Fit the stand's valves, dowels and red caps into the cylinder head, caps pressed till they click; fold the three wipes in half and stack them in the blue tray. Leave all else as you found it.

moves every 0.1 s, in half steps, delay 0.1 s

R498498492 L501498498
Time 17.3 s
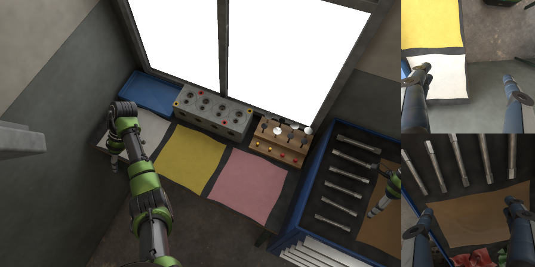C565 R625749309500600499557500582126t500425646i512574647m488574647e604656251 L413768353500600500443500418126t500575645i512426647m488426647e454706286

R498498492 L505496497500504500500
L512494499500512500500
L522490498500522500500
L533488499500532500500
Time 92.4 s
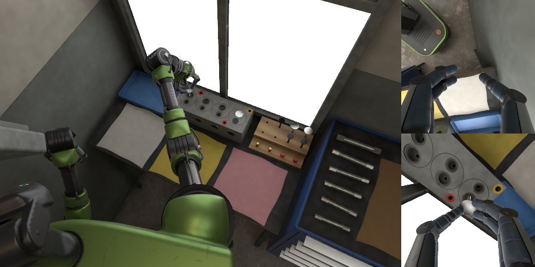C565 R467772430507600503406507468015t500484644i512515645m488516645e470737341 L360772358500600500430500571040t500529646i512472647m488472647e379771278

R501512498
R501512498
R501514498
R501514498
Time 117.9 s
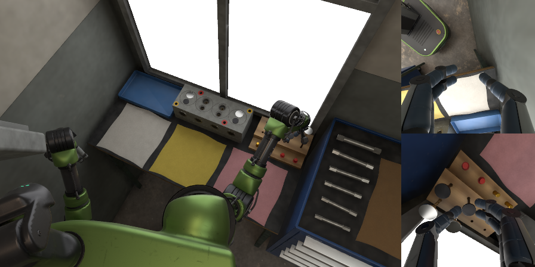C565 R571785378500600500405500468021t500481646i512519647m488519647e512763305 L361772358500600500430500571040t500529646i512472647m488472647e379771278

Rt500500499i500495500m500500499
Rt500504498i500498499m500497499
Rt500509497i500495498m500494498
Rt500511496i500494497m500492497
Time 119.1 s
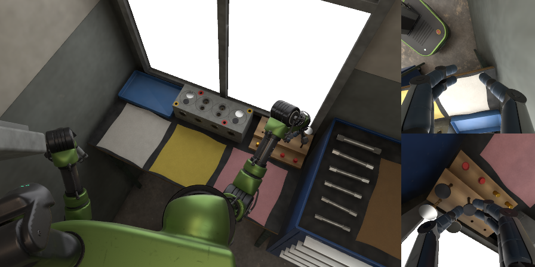C565 R571785378500600500405500468017t500483645i512516646m488518647e512763305 L361772358500600500430500571040t500529646i512472647m488472647e379771278

R499474498i500493498
R498466499m500491497
R498460499
R498456499t500510496
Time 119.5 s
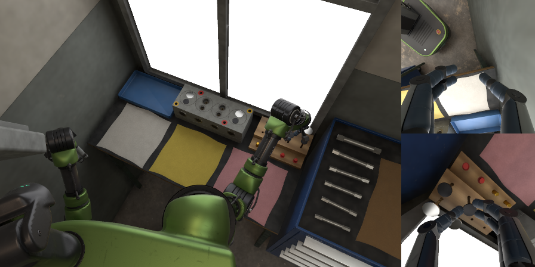C565 R571781378500600500405500468017t500483645i512516646m488518646e513762307 L361772358500600500430500571040t500529646i512472647m488472647e379771278

R499450498i500493497
R499442498
R499430498i500492497m500490497
R499420498
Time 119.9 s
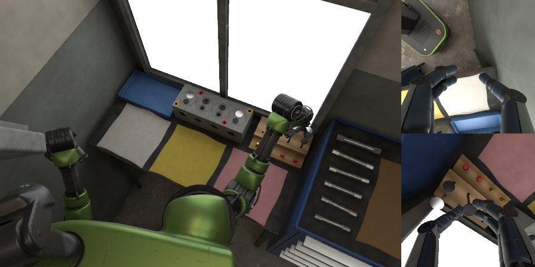C565 R571773378500600500405500467017t500484645i512516646m488518647e515760310 L361772358500600500430500571040t500529646i512472647m488472647e379771278

R490422501t500510496
R477430506
R450450515
R426468526
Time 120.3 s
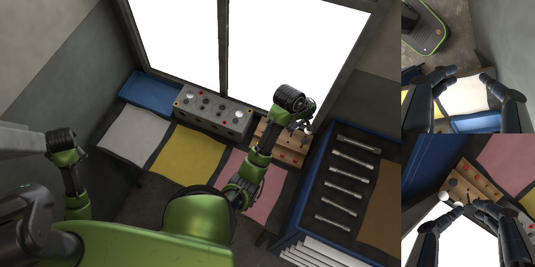C565 R569760379500600500405500468017t500484645i512516646m488518647e517757315 L361772358500600500430500571040t500529646i512472647m488472647e379771278

R406484534
R394492539500498500500
R389496540
R387498541
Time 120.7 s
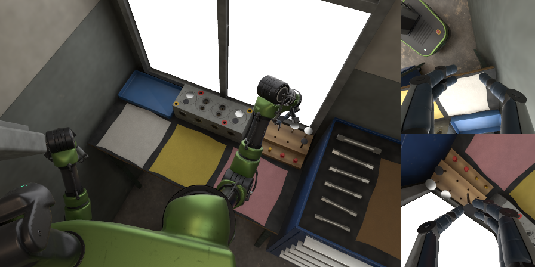C565 R553757386500600500406500467017t500484645i512516646m488518647e509757319 L361772358500600500430500571040t500529646i512472647m488472647e379771278

R389498540
R389500540
R389498540500498500500
R387498541
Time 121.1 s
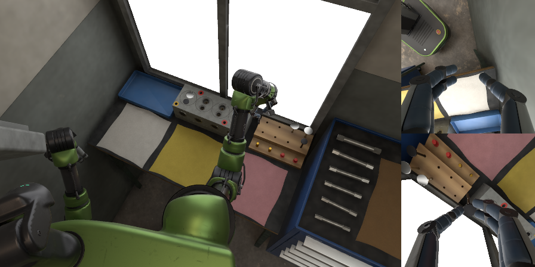C565 R534758393500600500406500467017t500484645i512516646m488518647e501756322 L361772358500600500430500571040t500529646i512472647m488472647e379771278

R389498540
R388500538
R388500538
R389498540501498502500
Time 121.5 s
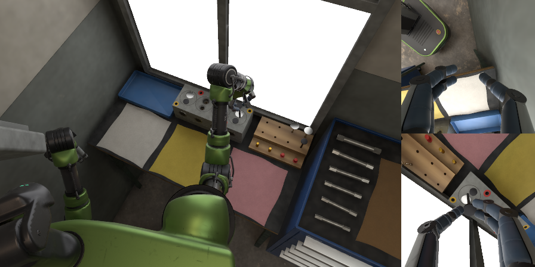C565 R515758401501600500406501466017t500484645i512516646m488518647e493754327 L361772358500600500430500571040t500529646i512472647m488472647e379771278

R389498540
R389498540
R396500536500498500500
R406498534
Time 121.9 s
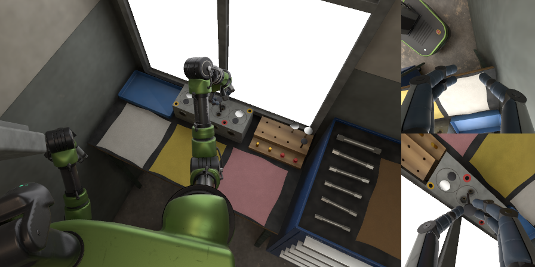C565 R496758408500600500406500465017t500484645i512516646m488518647e484750332 L360772358500600500430500571040t500529646i512472647m488472647e379771278

R424498527
R441498520
R464498512
hold
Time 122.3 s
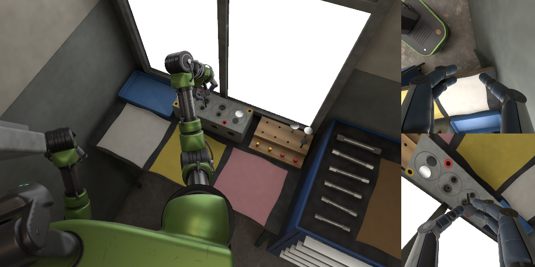C565 R483758413501600500406500465017t500484645i512516646m488518647e478746335 L360772358500600500430500571040t500529646i512472647m488472647e379771278

hold
hold
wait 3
R501500498t500509497m500489496
hold
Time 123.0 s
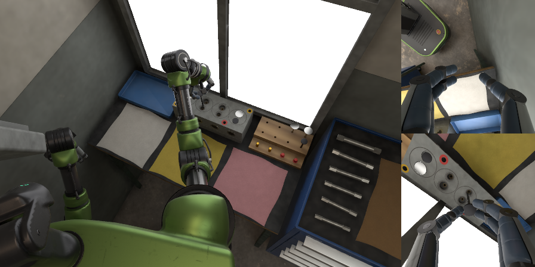C565 R482758414500600500407500464017t500484645i512516646m488518647e478746335 L360772358500600500430500571040t500529646i512472647m488472647e379771278

hold
R501498498
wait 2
R501502498502498501500
R501506496
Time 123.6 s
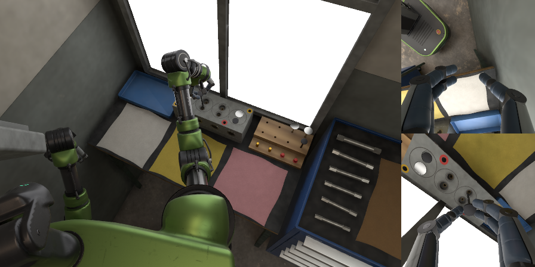C565 R482758414500600500407500464017t500483645i512516646m488518646e478746335 L360772358500600500430500571040t500529646i512472647m488472647e379771278

R501512496505498503500
R500514494505498505500
R501516496
R501518496503498503500
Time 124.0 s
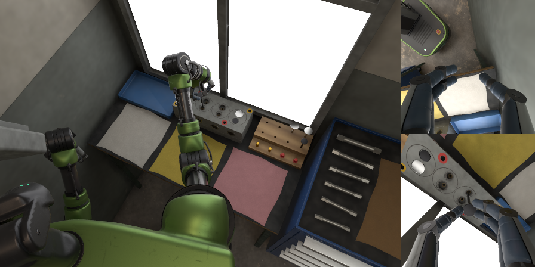C565 R482760414498600502407499463017t500483645i512516646m488518646e479749332 L360772358500600500430500571040t500529646i512472647m488472647e379771278

R499516496
R499514498
R499510498
R501508498
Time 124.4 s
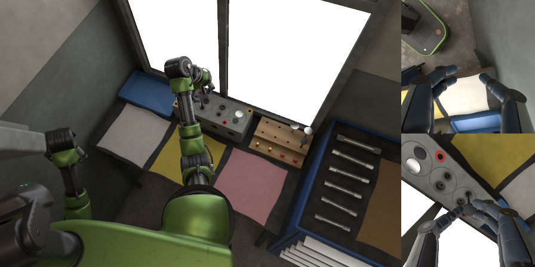C565 R482763414497600503407499463017t500483645i512516646m488518646e480750331 L360772358500600500430500571040t500529646i512472647m488472647e379771278

hold
hold
hold
hold
R499500498
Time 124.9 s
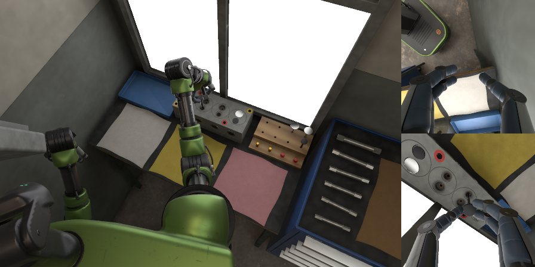C565 R482764413497600503407499463017t500483645i512516646m488518646e480750330 L360772358500600500430500571040t500529646i512472647m488472647e379771278

R499502498498500501500
R499504498
R499506498
R499508498
R499510496
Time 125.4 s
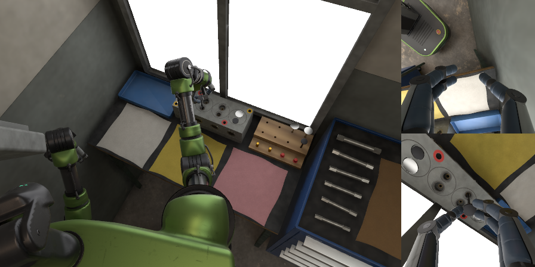C565 R482765414497600502407498463017t500483645i512516646m488518646e480750330 L360772358500600500430500571040t500529646i512472647m488472647e379771278

R499510498
R501510498
R501510498
R501512498
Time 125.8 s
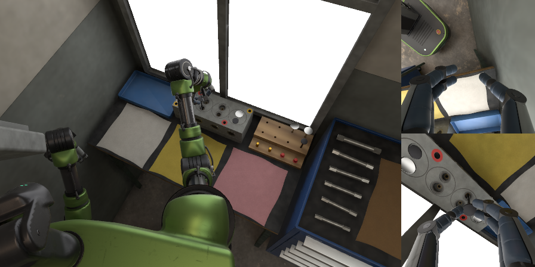C565 R482767413497600502407498463017t500483645i512516646m488518646e480751330 L360772358500600500430500571040t500529646i512472647m488472647e379771278

R499512498
R499512498
R499510498
R499512498
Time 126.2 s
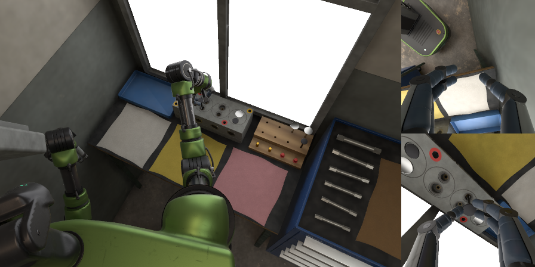C565 R481770413497600502407498463017t500483645i512516646m488518646e480752329 L360772358500600500430500571040t500529646i512472647m488472647e379771278

R501512498
R501512498
R501512498
R499512498
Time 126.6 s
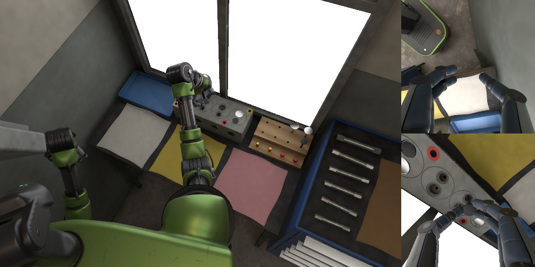C565 R482772413497600502407498463017t500483645i512516646m488518646e480752328 L360772358500600500430500571040t500529646i512472647m488472647e379771278

R499512498
R499512498
R501512498
R501512498
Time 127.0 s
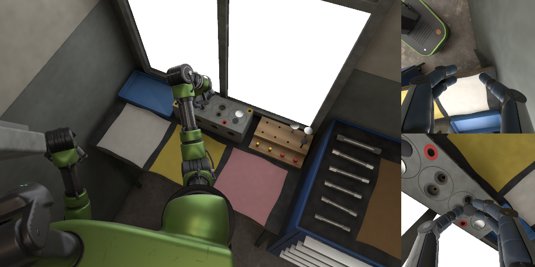C565 R481774413497600502407498463017t500483645i512516646m488518646e480753327 L360772358500600500430500571040t500529646i512472647m488472647e379771278

R501510498
R501510498
R499512498
R499512498
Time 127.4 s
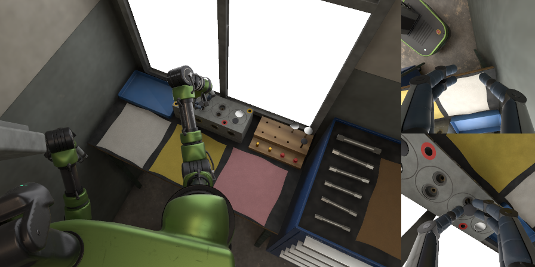C565 R482777413497600502407498463017t500483645i512516646m488518646e480753326 L360772358500600500430500571040t500529646i512472647m488472647e379771278

R499512498
R501512498
R501512498
R501512498
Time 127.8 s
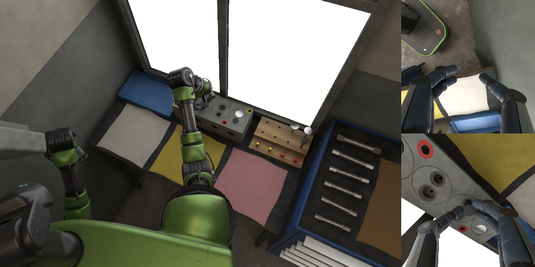C565 R481779413497600502407498463017t500483645i512516646m488518646e480754326 L360772358500600500430500571040t500529646i512472647m488472647e379771278

R499512498
R499512498
hold
hold
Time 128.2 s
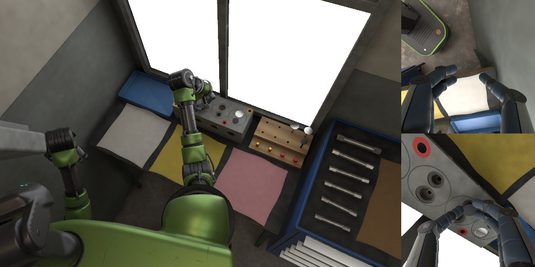C565 R481781414497600502407498463017t500483645i512516646m488518646e481754325 L360772358500600500430500571040t500529646i512472647m488472647e379771278

hold
hold
Rt500505499i500496499m500494498
Rt500501500i500499500m500499500
Rt500499500i500502500m500502500
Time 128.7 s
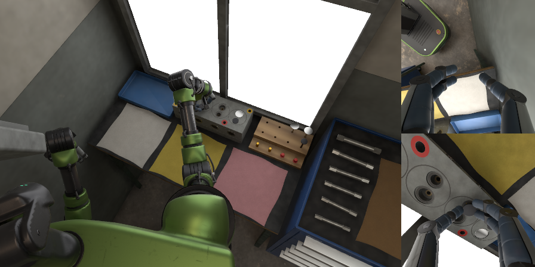C565 R481782413497600502407498463019t500482646i512517646m488519647e481754325 L360772358500600500430500571040t500529646i512472647m488472647e379771278

Rt500498500i500503500m500503500
Rt500497500i500504500m500504500
Rt500493500i500507500m500506500
Rm500504500
Rt500495500
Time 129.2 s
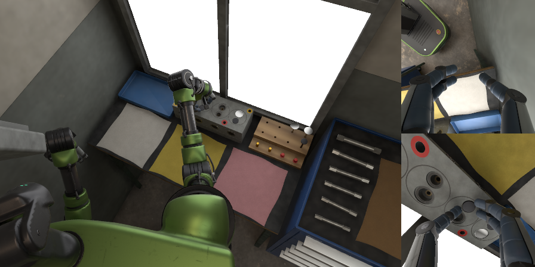C565 R481782413497600502407498463029t500477646i512522646m488524647e481754325 L360772358500600500430500571040t500529646i512472647m488472647e379771278

Ri500502500m500501500
hold
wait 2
R505490497
R509478494
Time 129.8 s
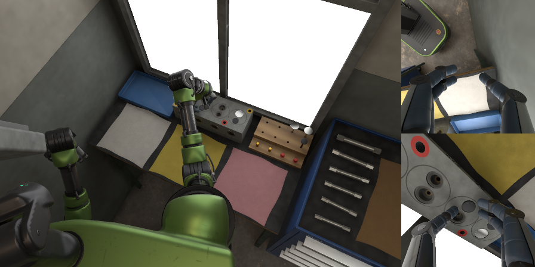C565 R482781413497600502407498463035t500474646i512525646m488525647e481754325 L360772358500600500430500571040t500529646i512472647m488472647e379771278

R522468490
R535464484500498500500
R558470476
R579478468
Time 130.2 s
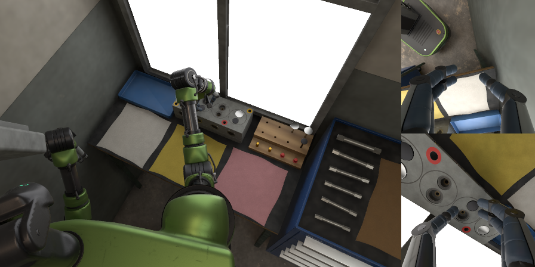C565 R487776411497600502408498462035t500474646i512525646m488525647e483755325 L360772358500600500430500571040t500529646i512472647m488472647e379771278

R595488462500498500500
R606496457499498498500
R610498456
R612500453498498499500
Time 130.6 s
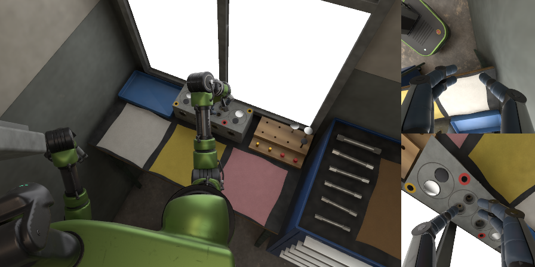C565 R504775404497600502408499461035t500474646i512525646m488525647e490759320 L360772358500600500430500571040t500529646i512472647m488472647e379771278

R612498455
R612500453498498499500
R612498455499498498500
R612498455499496498500
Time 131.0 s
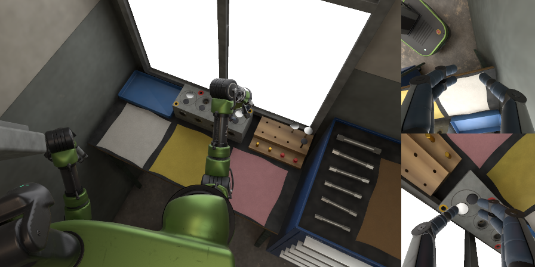C565 R523775397498600501408498460035t500474646i512525646m488525647e497761314 L361772358500600500430500571040t500529646i512472647m488472647e379771278

R612498455
R612498455499498498500
R612500453499498498500
R610498456
